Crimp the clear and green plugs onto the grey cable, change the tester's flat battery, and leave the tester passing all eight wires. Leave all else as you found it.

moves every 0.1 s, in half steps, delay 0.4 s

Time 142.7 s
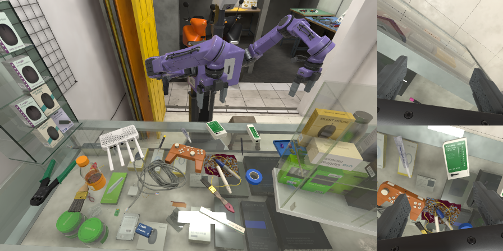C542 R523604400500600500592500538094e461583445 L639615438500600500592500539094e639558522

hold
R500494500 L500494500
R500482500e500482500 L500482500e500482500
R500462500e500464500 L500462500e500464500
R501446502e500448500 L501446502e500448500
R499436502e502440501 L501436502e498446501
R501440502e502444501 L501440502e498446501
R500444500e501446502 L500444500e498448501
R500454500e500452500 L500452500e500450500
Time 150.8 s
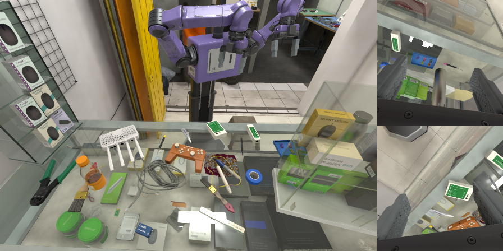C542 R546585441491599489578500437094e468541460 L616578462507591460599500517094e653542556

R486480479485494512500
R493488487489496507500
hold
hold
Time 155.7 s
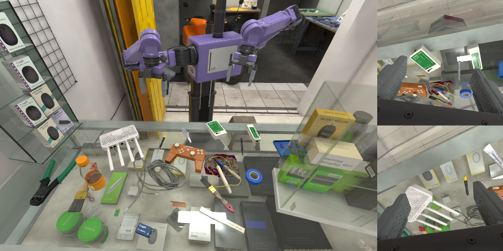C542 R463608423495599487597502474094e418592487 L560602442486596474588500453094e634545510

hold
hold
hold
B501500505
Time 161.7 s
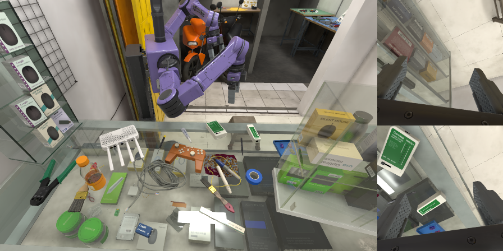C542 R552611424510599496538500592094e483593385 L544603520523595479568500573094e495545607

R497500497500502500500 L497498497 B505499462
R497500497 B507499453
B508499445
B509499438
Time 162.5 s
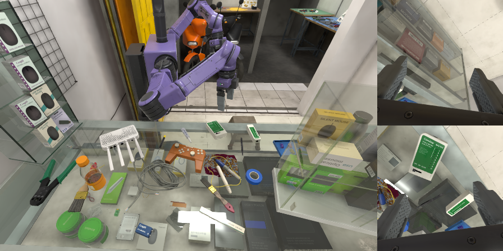C542 R539612408509599494554501584094e465593381 L548603504519595475579500561094e513545598

R500500500 B511498418
B511498417
B511498418
B511498420
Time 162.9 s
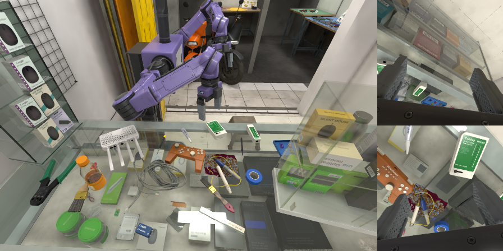C542 R519612391507599492571501571094e440593381 L548603483513595472590500543094e534545582

B511498422
L500500500 B510498426
B509498431
B508498437
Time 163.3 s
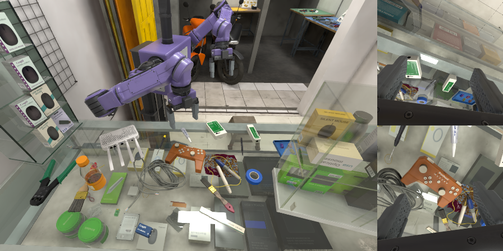C542 R492612377505599491586501552094e413593386 L542604460506595470598500519094e553545559

B507498443
B506498452
R502500501 B505498460
L502500501 B503498469
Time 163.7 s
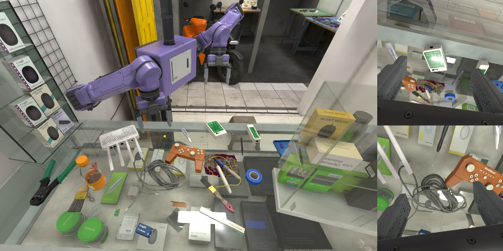C542 R465612371503599490595500532094e391593397 L533604440499595469600500498094e565545535

B502498478
R502498501 B501498486
R502498501 L501498504
hold
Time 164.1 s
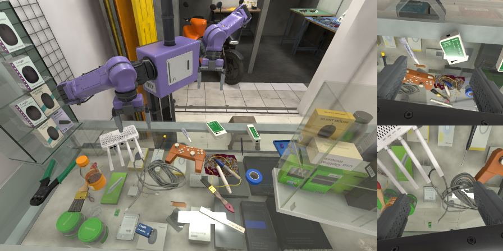C542 R447612370501599489598500517094e377593407 L524604429495595470599500483094e570545518

hold
hold
L500500500
hold
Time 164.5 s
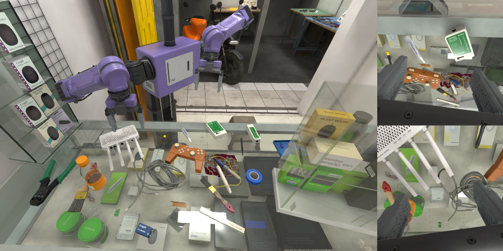C542 R443612370501599489599500514094e374592410 L521604426493595470598500479094e571545513

hold
hold
hold
R456504497502504499500 B500500500
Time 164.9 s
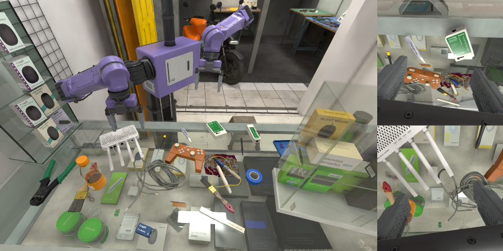C542 R442612370501599489599501513094e374592410 L521603426493595470598500479094e571545513

R411508492502506499500
R377512489504508499500
R371512489504508499500
R373512488504508501500e463510580
R377512487504510501500e470498576
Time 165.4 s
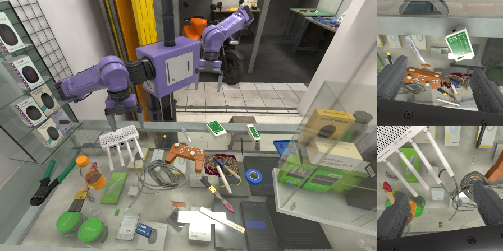C542 R441612370501599490599501513094e373593411 L521604426493595470598500479094e571545513

R382512485503510503500e478494566
R388514482502508501500e485496552
R397518471502508501500
R406524458504508501500
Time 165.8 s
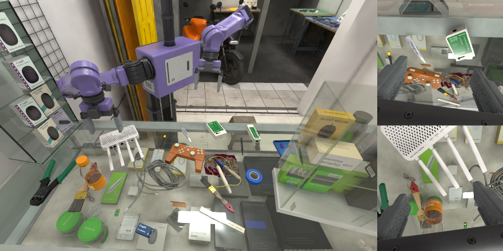C542 R415614368501600492600499507094e363596429 L521603426493595470598500479094e571546513

R419528443504508501500
R430534432502508501500
R440538423502508501500
R447540417
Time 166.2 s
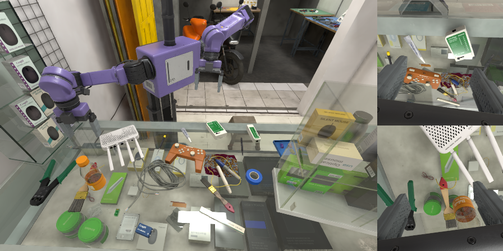C542 R398617365501600494600499502094e362596436 L521604426493595470598500479094e571545513

R451538416502506501500
R451538416501506502500e530514434
R453538415501508502500
R452538413501508502500
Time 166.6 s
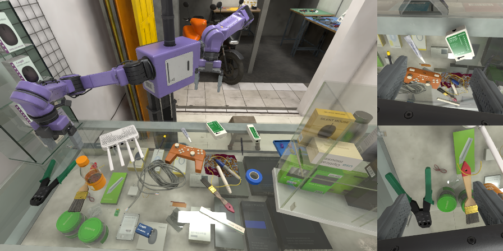C542 R384622353501600497600499497094e363598431 L521603426493595470598500479094e571545513

R452538413501508502500
R454534419501506502500
R469522444
hold
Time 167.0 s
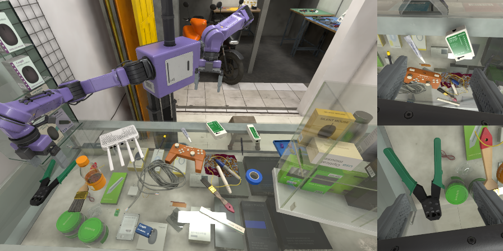C542 R374631337501600499600499493094e370600416 L521603426493595470598500479094e571545513

hold
hold
R502498499
hold
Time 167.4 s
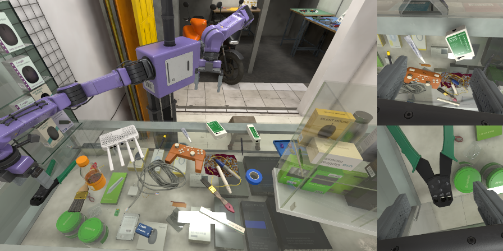C542 R366636325501600501599499489094e376596407 L521604426493595470598500479094e571545513

R501504498500500500466
R501526498500498500500
R501550498
R499564498500496500500
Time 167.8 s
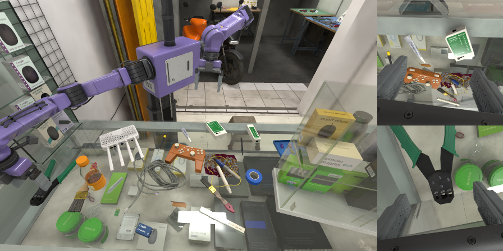C542 R366636324500600500599500489094e377596406 L521603426493595470598500479094e571545513

R499562498
R500552500
R500540500
R501522502
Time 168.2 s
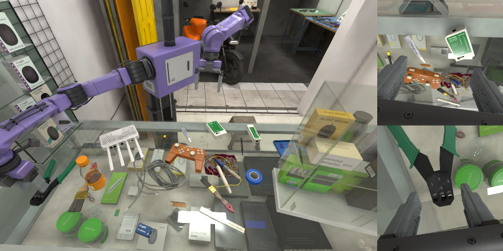C542 R366640324500600500600500490060e377597406 L521604426493595470598500479094e571545513

hold
hold
hold
R500506500500500500460
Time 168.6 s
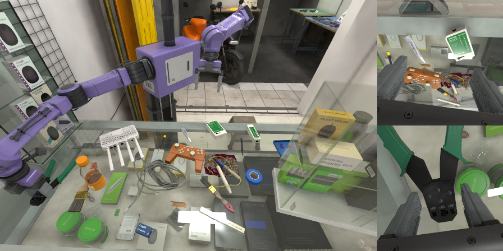C542 R366651323500600500600500491060e376597407 L521604426493595470598500479094e571545513

R500506500500500500460
R500506500500500500460
R498506501500502500490
R498506501500500500490
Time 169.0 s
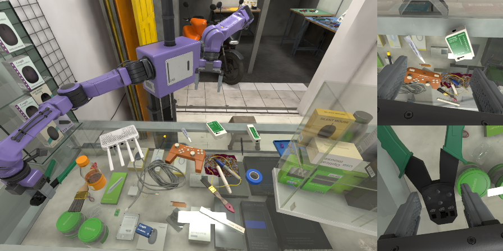C542 R366651323500600500600500491060e376597407 L521604426493595470598500479094e571545513

R498506501500500500490
hold
hold
hold
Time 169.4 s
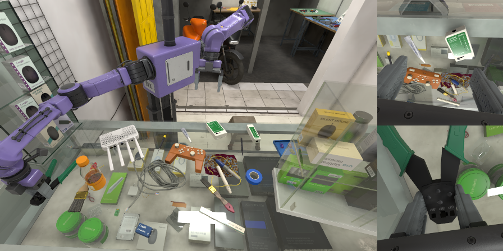C542 R366651323500600500600500491042e376598407 L521603426493595470598500479094e571545513

hold
R500474500
R500442500
R502414499
R502402501
R503400503
R503402503
R509406504
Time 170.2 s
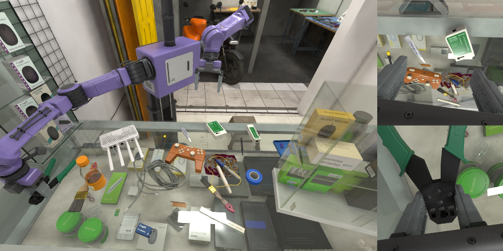C542 R366647323500600499600500491042e376598407 L521604426493595470598500479094e571545513

R519408508 L506500500500496500500
R533412514502498499500 L539502500502476499500
R543420522 L577506500504456499500
R547438523501496502500 L587506500504452499500
